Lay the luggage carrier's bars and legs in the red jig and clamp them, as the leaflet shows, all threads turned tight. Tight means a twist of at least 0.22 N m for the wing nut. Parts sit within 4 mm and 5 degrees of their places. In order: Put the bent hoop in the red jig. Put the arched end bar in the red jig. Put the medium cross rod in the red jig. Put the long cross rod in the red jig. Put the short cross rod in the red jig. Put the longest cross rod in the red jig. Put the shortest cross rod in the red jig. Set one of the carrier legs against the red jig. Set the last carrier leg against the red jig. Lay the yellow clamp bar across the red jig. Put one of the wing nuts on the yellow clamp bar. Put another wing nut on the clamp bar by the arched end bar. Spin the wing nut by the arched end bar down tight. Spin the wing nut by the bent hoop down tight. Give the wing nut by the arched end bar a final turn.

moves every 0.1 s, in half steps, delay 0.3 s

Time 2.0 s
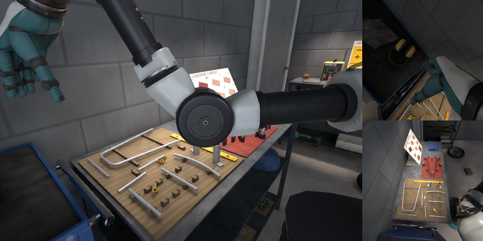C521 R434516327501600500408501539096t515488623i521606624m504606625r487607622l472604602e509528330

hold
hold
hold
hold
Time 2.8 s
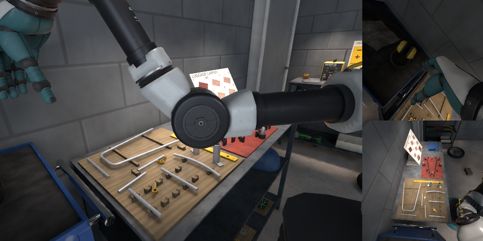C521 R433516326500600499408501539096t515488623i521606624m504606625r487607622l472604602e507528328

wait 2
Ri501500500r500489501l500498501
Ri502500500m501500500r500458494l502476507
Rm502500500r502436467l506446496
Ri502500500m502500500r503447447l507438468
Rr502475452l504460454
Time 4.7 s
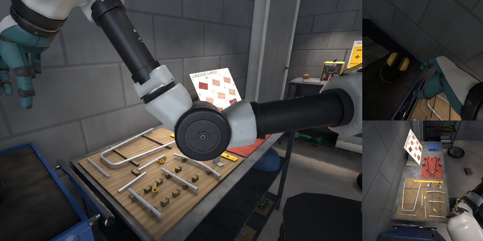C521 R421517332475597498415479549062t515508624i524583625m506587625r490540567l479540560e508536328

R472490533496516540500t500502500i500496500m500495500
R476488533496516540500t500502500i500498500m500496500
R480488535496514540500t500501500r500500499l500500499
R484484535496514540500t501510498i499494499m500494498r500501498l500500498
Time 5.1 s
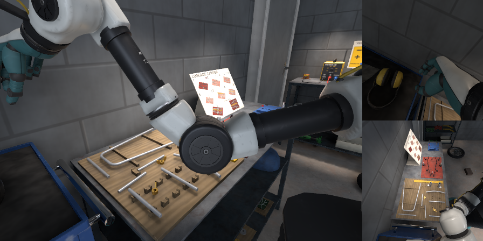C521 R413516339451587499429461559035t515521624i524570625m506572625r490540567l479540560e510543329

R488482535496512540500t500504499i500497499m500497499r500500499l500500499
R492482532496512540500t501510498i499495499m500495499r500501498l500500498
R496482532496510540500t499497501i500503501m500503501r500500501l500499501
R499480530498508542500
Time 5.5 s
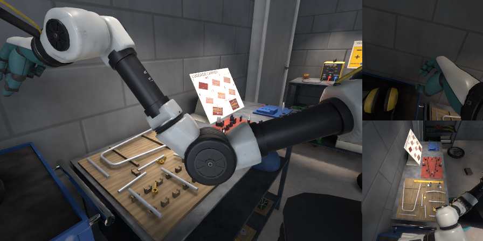C521 R407514346429571502448446566028t515525624i524568625m506568625r490540566l478540559e512550330

R502480532498508542500l501500501
R505480530500506542500
R507480528500504542500t500499500
R511482524502500542500
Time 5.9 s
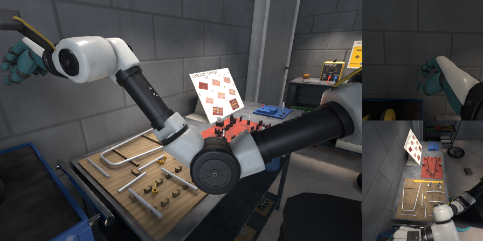C521 R405510354413549506469436571024t515528624i523567625m506567625r490540565l478539559e515557331

R513480521502498542500
R515482519504496542500
R515482515506492542500
R515486513508486540500
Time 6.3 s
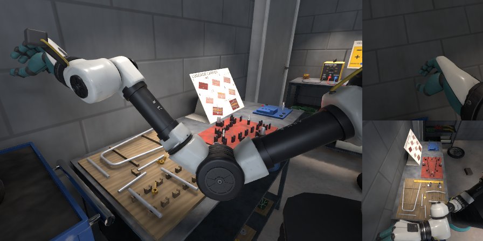C521 R406505360403523508490431571027t515526624i523568626m506568625r490540566l479539559e519562333

R515488513512482537500
R515494511513478531500
R512496509515474527500
R508498510515474519500
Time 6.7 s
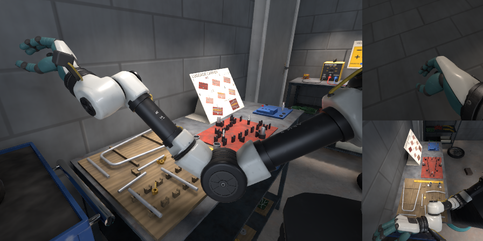C521 R408501363400495503506428569028t515526624i523568626m506568625r490540566l479539559e522566337

R504500508513480511500
R504500504510486506500e501498512
R506500502508486502500e500500496
R508500502508486500500
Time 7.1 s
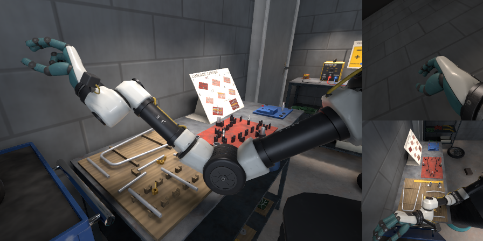C521 R410501366404477486509423563028t515526624i523568626m506568625r490540566l479539559e524567344

R508500506508486500500
R509508518512480497500
R511512529516472491500
R518514537519470483500
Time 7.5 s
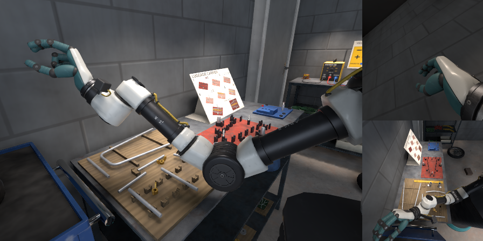C521 R411501366406476476505419559028t515526624i523568626m506568625r490540566l479539559e524567345

R522518539519472477500
R526520543517474471500
R530524545514478467500
R536524546512484463500
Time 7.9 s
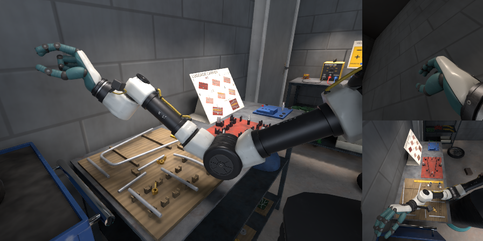C521 R413505371411485458491414550028t515526624i523568626m506568625r490540566l479539559e526565355

R540526544510488461500
R544528544510492459500
R546530544508494458500
R550530544508498458500
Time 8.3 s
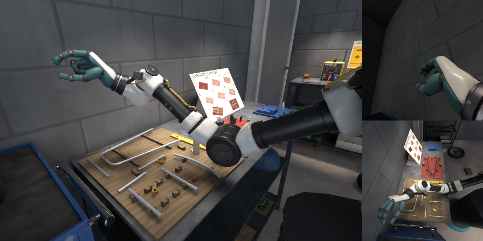C521 R419511380417508444466414538028t515526624i523568626m506568625r490540566l479539559e530563365

R552530540506502460500
R556532537506506460500
R558532535504508460500
R562532535504510458500
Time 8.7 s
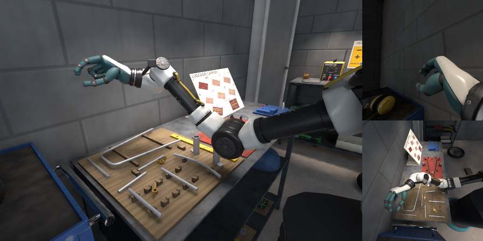C521 R426517388424530442445423532028t515526624i523568626m506568625r490540566l479539559e536562373

R564530533504512460500
R565530529504514462500
R567530527502516462500
R569528525502518462500
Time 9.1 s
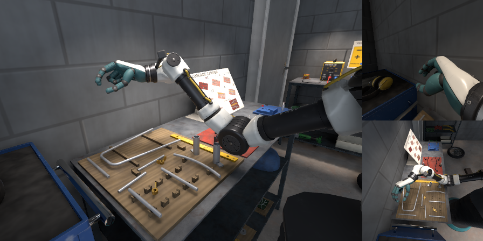C521 R439526397435554447425443533028t515526624i523568626m506568625r490540566l479539559e542563379

R571528525502520462500
R573528523504522464500
R575524518504522466500
R579524516504524466500
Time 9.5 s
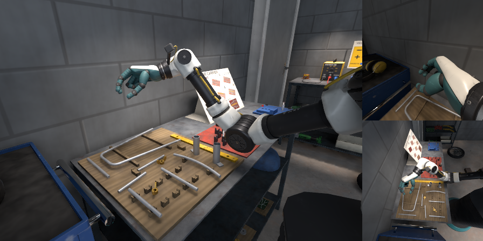C521 R453533404445570454417463541028t515526624i523568626m506568625r490540566l479539559e549564383

R581522512504526466500
R583520510504528468500
R582516508505528470500
R582516504505528470500
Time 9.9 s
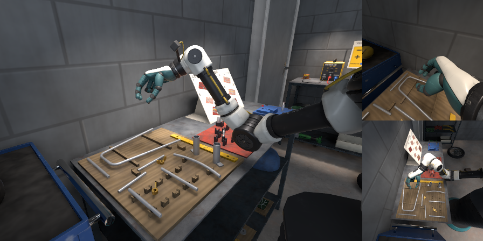C521 R468539408457583464418481554028t515526624i523568626m506568625r490540566l479539559e556565387

R578514500505526472500
R554508499503518482500
R526502499
hold
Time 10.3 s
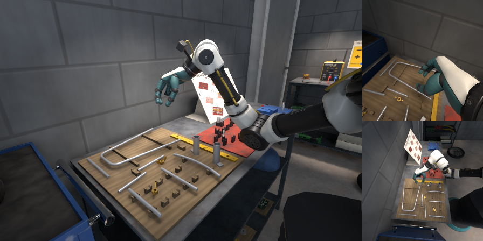C521 R484544411469591473428495569028t515526624i523568626m506568625r490540566l479539559e563566390

R500498496500498498500
hold
hold
hold
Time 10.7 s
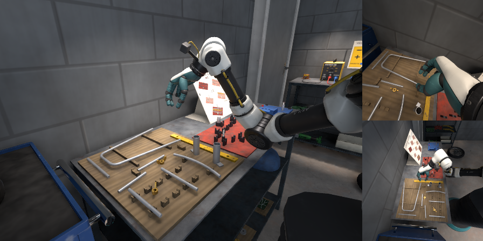C521 R492546412474594477434500575028t515526624i523568626m506568625r490540566l479539559e566566391

hold
R500494496
R500492494
hold
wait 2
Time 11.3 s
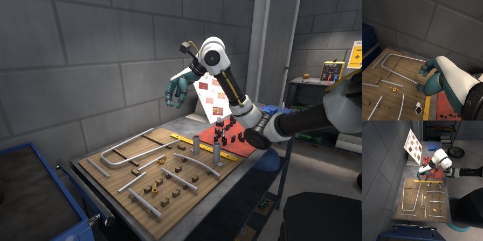C521 R491546412475594477433500574028t515526624i523568626m506568625r490540566l479539559e565566391

R466516510506496496500
R429536519510492492500
R401552521513490487500
R399552521515490485500
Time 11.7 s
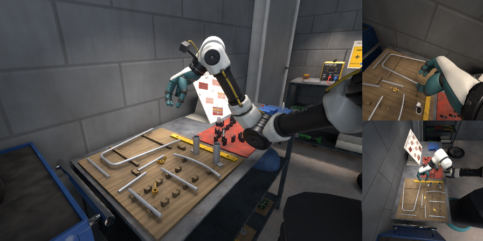C521 R491545411475594477433500574028t515526624i523568626m506568625r490540566l479539559e565566390

R403554523515488487500
R409554524515488487500
R411556524516490489500
R409556522516490489500
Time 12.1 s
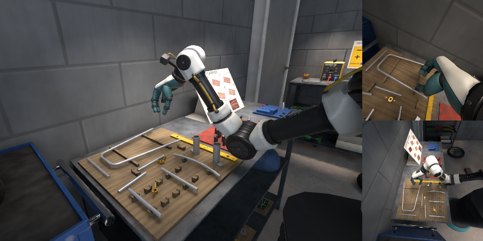C521 R476554416483597482429500570028t515526624i523568626m506568625r490540566l479539559e545567377

R409558522516490491500
R411558522516490491500
R423554518514492491500
R433546515512492493500
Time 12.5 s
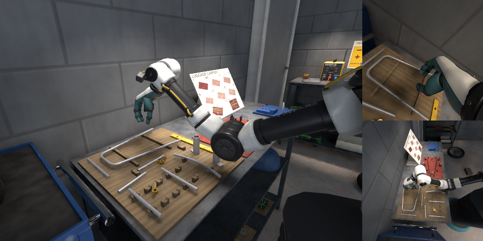C521 R458566421492599490423501564028t515526624i523568626m506568625r490540566l479539559e533562369

R445536513510494496500
R464522508508496498500
R484508501
hold
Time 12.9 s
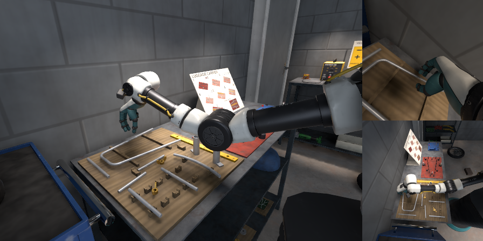C521 R443577426499600497420501560028t515526624i523568626m506568625r490540566l479539559e523550366

hold
hold
R502500498
R502516498
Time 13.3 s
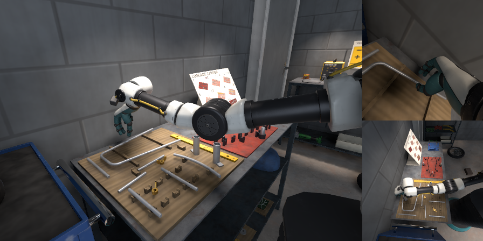C521 R438580427501600500419501558028t515526624i523568626m506568625r490540566l479539559e520544365

R504532498500498502500
R504542498
R502538498
R502532496
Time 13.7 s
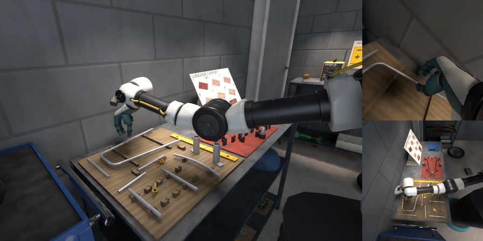C521 R438581428500600500419500558028t515526624i523568626m506568625r490540566l479539559e520544365

R502524496
R502510496
hold
hold
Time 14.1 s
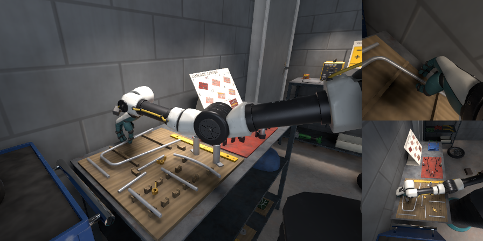C521 R438589428500600500418500557028t515526624i523568626m506568625r490540566l479539559e521547365

Rt500505500i500494500m500495500
hold
Ri500494499
Rt500504500i500493499m500495500
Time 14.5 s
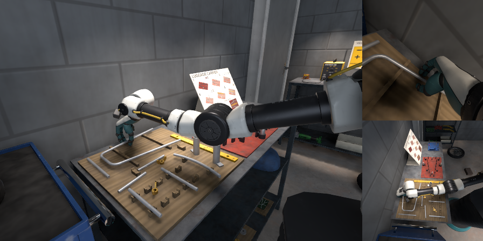C521 R438592428500600500418500557028t515526624i523568626m506568625r490540566l479539559e521547365

Rt500503500m500495500
Rt500503500m500495500
Rt500504500i500496500m500495500
Rt500504500m500495500
